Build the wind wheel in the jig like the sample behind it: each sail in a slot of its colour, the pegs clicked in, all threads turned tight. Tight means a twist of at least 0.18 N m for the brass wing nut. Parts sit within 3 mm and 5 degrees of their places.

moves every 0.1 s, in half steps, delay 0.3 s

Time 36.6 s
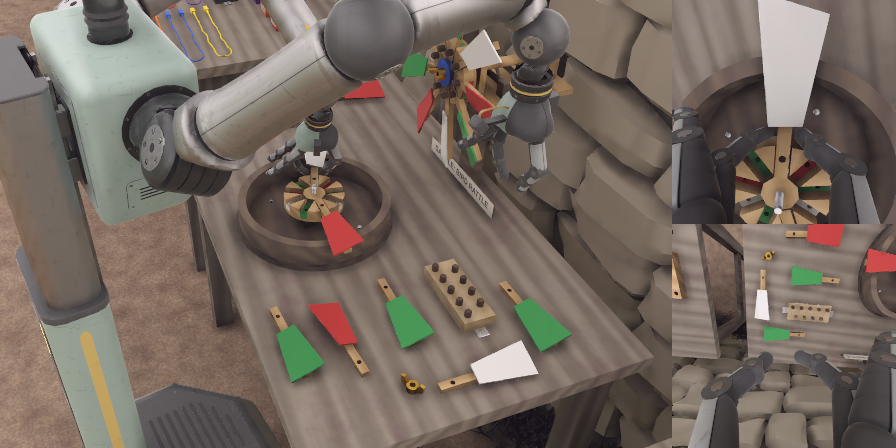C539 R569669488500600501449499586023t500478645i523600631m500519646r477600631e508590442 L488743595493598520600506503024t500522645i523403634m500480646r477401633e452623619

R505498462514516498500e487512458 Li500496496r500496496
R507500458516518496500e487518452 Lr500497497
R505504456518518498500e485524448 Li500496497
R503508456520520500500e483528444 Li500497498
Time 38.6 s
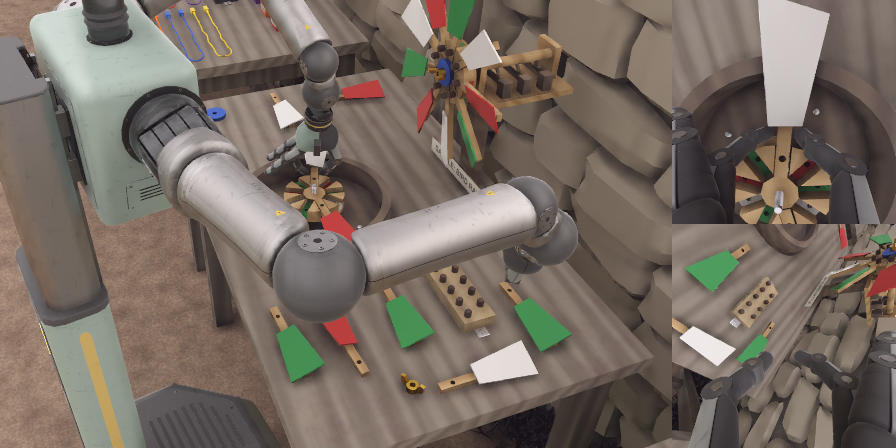C539 R571699477504570572527430566023t500478645i523600631m500520646r477600631e497641396 L488742595493598520600506503024t500522645i523399631m500480646r477398629e452623619

R477552550495512526500e529544527
R473550559493510526500e539540533
R473548561489508526500e541534541
R477540556488506522500e539522541
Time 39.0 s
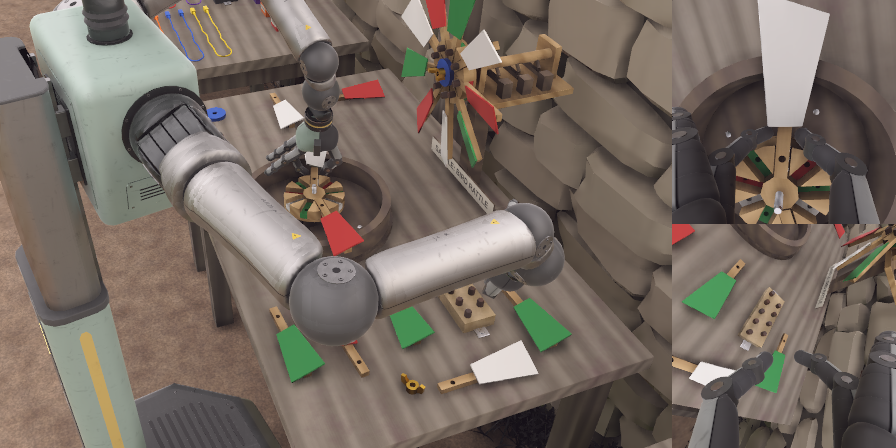C539 R568711483499570571546437563023t500478645i523600631m500520646r477600631e500649399 L488743595493598520600506503024t500522645i523399631m500480646r477398629e452623619

R477536554486504518500e541514543
R477528550484504516500e541510545
R479524546482504512500e539502545
R483520542480504510500e537494547
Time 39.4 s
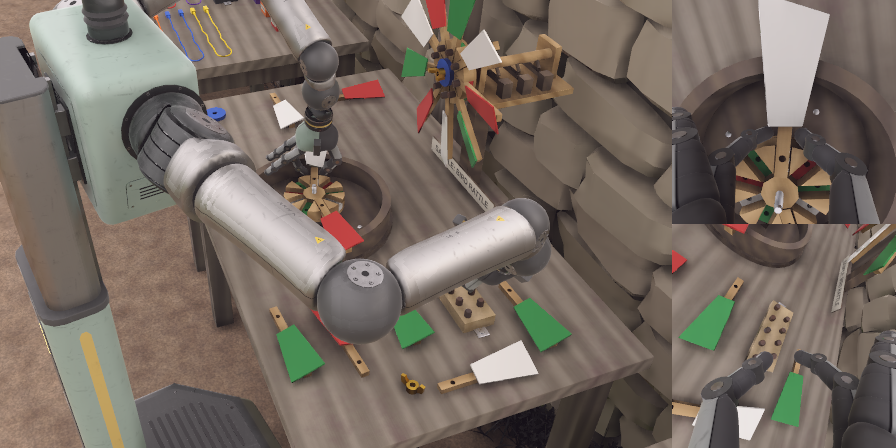C539 R562723497488574566562454564023t500478645i523600631m500520646r477600631e510656408 L488743595493598520600506503024t500522645i523399631m500480646r477398629e452623619

R487514536480504508500e537486547
R491510528478504504500e537480547
R496508520476504502500e531478547
R498502514476504500500e531474547
